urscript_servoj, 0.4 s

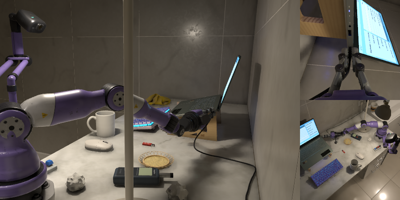R joints -8 76 50 -16 -40 66, 633 149 129, 94 34 8, -16 22 96, 6. Camera 63 -537 356, 41 89 -21, 91 -42 1
servoj([-0.1442, 1.3303, 0.8710, -0.2715, -0.6897, 1.1465])
rq_move(237)

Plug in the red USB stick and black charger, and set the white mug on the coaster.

servoj([-0.1487, 1.3568, 0.8287, -0.2646, -0.6447, 1.1591])
rq_move(255)
